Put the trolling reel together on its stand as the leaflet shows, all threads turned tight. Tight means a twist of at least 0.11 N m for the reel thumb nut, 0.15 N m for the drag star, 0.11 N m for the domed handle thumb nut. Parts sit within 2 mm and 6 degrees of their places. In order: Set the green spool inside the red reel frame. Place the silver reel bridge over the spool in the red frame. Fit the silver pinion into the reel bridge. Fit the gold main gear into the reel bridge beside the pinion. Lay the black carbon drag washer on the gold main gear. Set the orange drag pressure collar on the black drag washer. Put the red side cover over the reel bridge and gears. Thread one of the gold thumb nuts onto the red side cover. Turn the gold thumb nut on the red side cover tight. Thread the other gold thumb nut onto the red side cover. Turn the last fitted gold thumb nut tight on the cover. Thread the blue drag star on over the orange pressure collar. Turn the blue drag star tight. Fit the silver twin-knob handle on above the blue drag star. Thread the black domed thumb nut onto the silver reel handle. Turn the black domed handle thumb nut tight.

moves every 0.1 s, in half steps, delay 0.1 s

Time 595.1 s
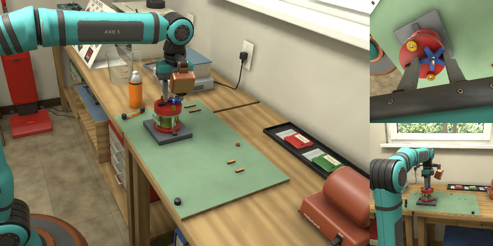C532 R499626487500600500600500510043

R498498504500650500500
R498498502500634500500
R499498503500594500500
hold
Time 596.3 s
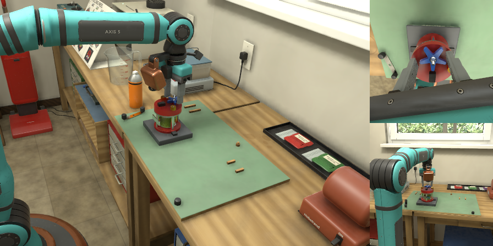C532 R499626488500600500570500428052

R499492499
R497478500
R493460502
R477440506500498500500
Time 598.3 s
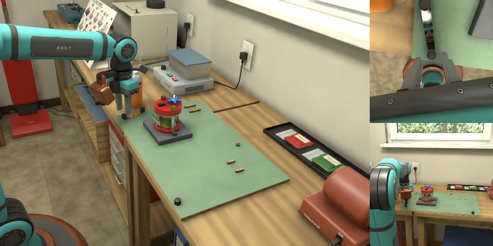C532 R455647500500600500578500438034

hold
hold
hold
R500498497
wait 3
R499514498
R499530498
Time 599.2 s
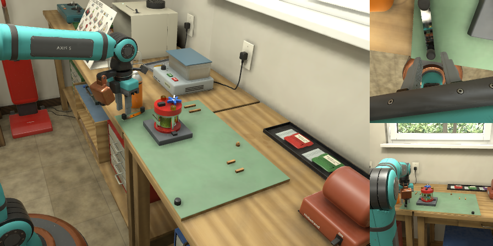C532 R455647500500600500578500438034

R499540498
R499538498
R497524500
R497514500500500500466
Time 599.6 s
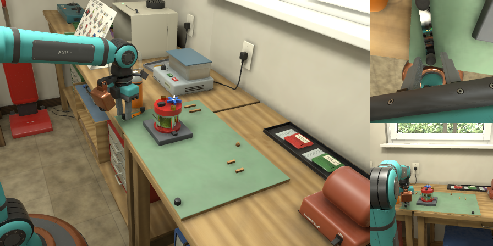C532 R455653500500600500578500438034

hold
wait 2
R499496498
R499486498
R502470499500498500500
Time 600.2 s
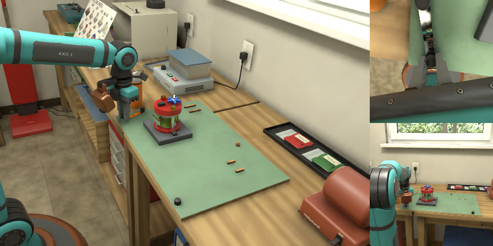C532 R455654500500600500578500438016

R509440495502490499500
R518414491502478499500
R540392480500454500500
R565384470500432500500
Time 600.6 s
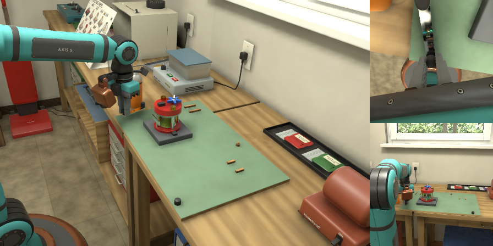C532 R456647499500600500581500441016

R593390457500416500500
R613402449500408500500
R628414442500406500500
R633424438500404498500
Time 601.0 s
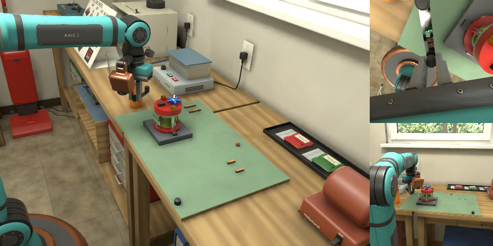C532 R468630494500600500597500477016

R636432435500406498500
R635440437500408498500
R624454442500416498500
R607472451499428498500
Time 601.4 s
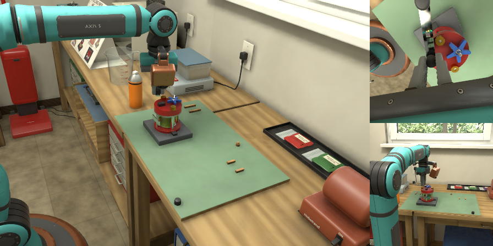C532 R489619485499600501596500527016

R578492463499450497500
R549508476498470499500
R525512487
hold
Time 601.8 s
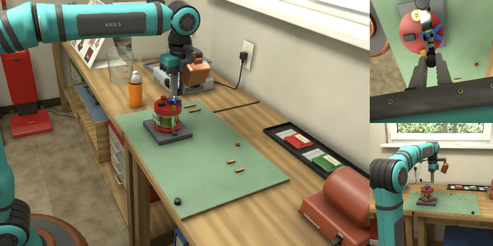C532 R503617479500600500583500556016

hold
hold
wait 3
R496498502
hold
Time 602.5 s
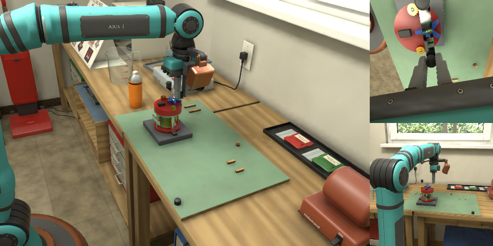C532 R505618478500600500582500558016

hold
R496496499
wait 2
R497502500501500498500
R498508499
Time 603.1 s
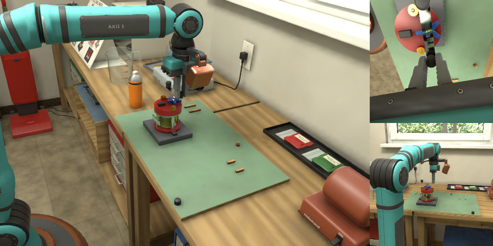C532 R504618478500600500582500558016

R498514499
R497518498
R497518500
R497518500
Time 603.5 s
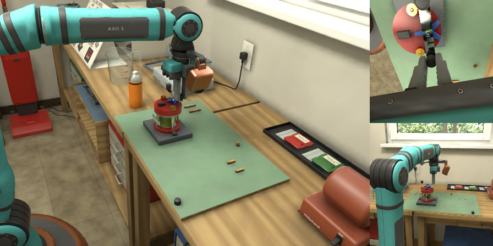C532 R505621478500600500582500558016

hold
hold
hold
hold
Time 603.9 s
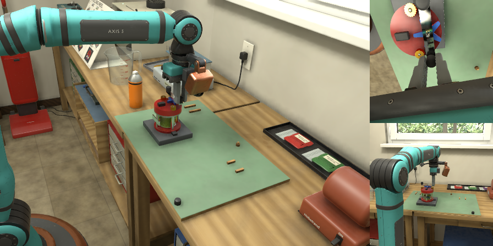C532 R505623478500600500582500558016

R496498499500500500510
R496496499
R496486499
R497470498
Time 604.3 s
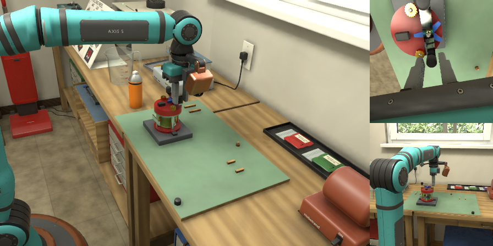C532 R504623478500600500582500558026

R498450489500494500500
R500438473500484500500
R500450441500464500500
R500478410500444500508
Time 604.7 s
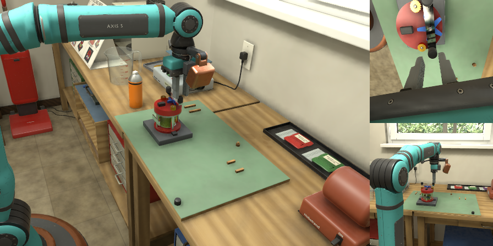C532 R505616476500600500579500561026

R501512379500426500500
R500540361500412500500
R500558352500404500500
R499566351499400498500
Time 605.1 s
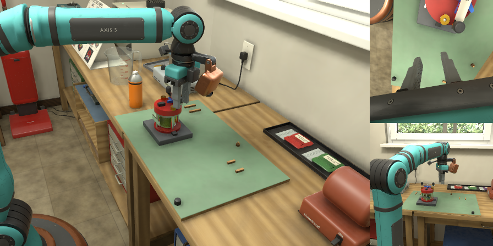C532 R505618458500600501550500587034

R500570351499398498500
R500570350499398498500
R500572349498398498500
R500572350498398500500
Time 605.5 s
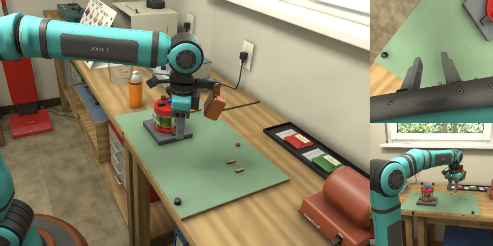C532 R506629435500600501498499600034

R500572354498400500500
R501572359498402500500
R500568372498412499500
R499562394498424499500
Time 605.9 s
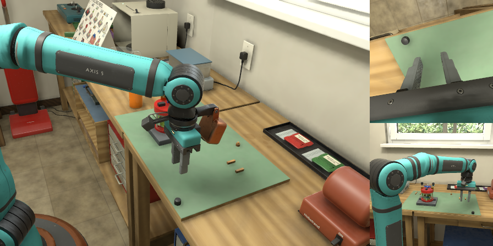C532 R506640413500600500448499585034

R497550423498446499500
R497538451498466499500
R497522472
hold
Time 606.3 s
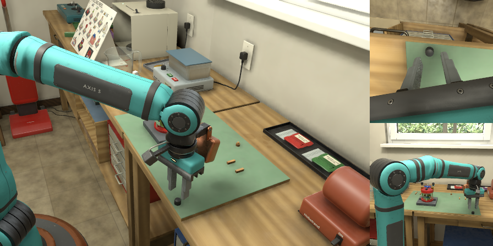C532 R506648401500600500426500567034

R498502494500498500500
hold
hold
hold
R497510503
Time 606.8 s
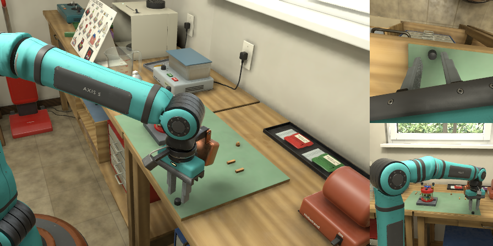C532 R506649400500600500424500565034

R497524503
R497532503
R497532503
R496522501
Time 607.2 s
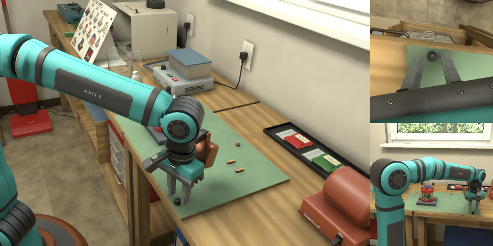C532 R506653400500600500424500566034

R497510500500500500466
R497502500
hold
hold
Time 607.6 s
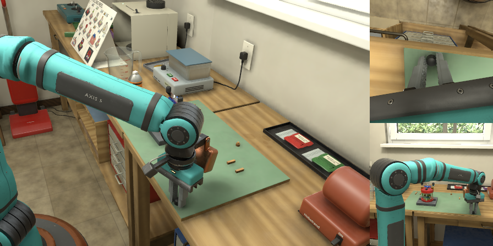C532 R506655400500600500424500566017

R497496500
R497484503
R497470508500496500500
R495450528500480500500
R493434553500460500500
